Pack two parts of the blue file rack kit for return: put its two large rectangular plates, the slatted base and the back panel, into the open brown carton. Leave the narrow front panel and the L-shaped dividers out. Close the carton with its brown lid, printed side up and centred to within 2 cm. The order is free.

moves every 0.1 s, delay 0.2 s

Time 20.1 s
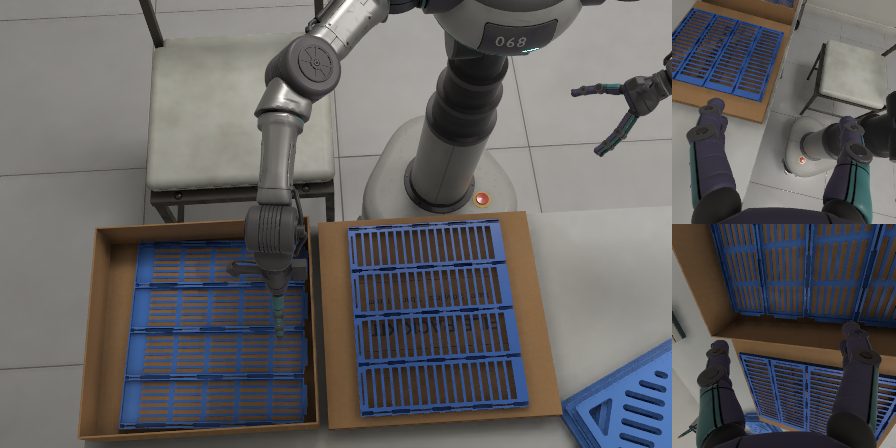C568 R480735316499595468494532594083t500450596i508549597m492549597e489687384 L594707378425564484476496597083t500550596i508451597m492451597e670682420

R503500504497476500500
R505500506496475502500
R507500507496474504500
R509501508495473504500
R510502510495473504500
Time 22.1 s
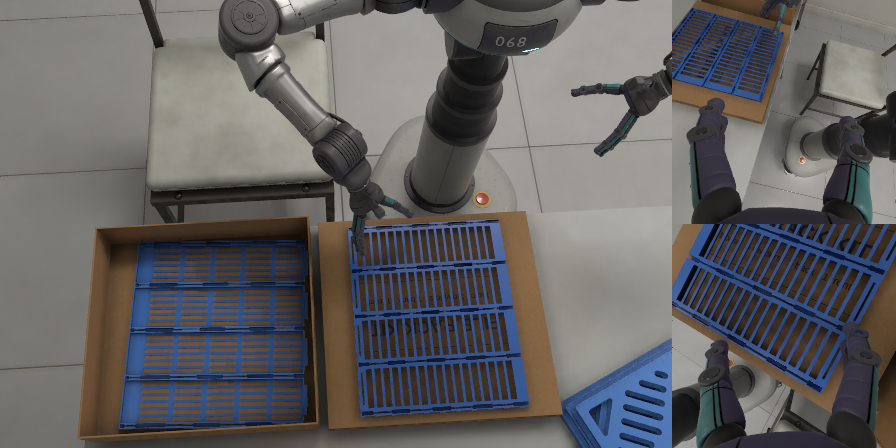C568 R523747352544580458426505433083t500450596i508549597m492549597e468693407 L594707378425564484476496597083t500550596i508451597m492451597e670682420

R503512513481476509500
R500511511480478510500
R498511510479481511500
R497511510478482512500
R495512509477484513500
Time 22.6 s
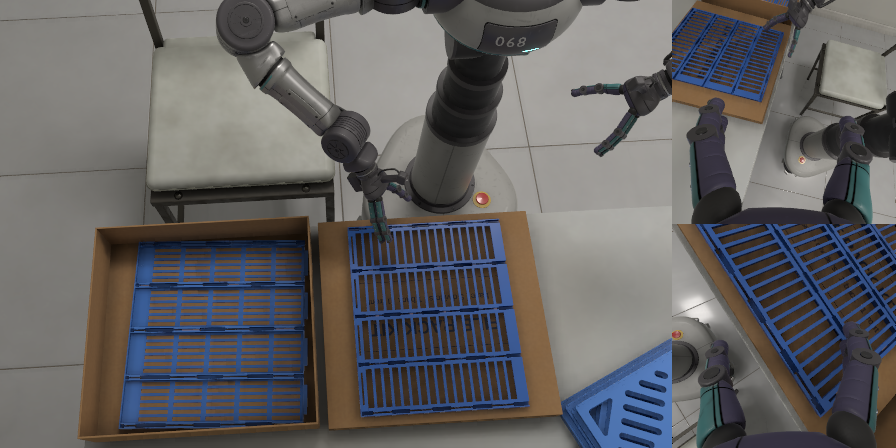C568 R525753359549571450464464414083t500450596i508549597m492549597e466696412 L594707378425564484476496597083t500550596i508451597m492451597e670682420

R493512507477486514500
R491512506477487516500
R489512505476489519500
R486512503476491521500
R484511501477493521500
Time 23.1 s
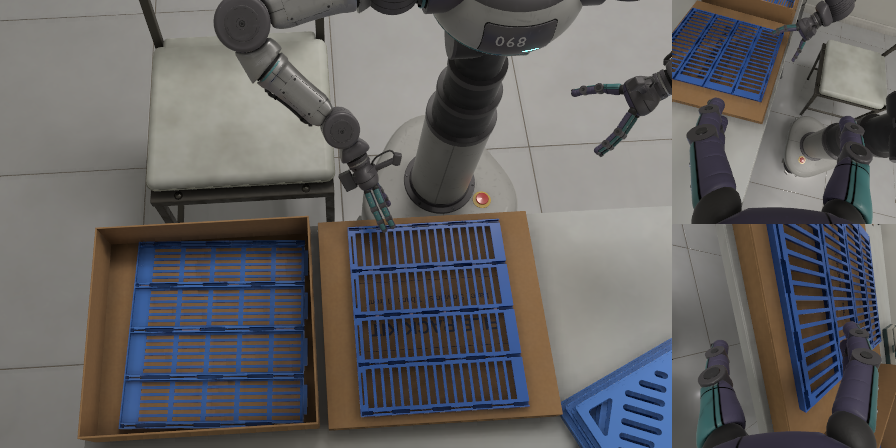C568 R521760363545560434502426433083t500450596i508549597m492549597e465702418 L594707378425564484476496597083t500550596i508451597m492451597e670682420

R489507501484495515500
hold
hold
R500505496499500500500
R500509492
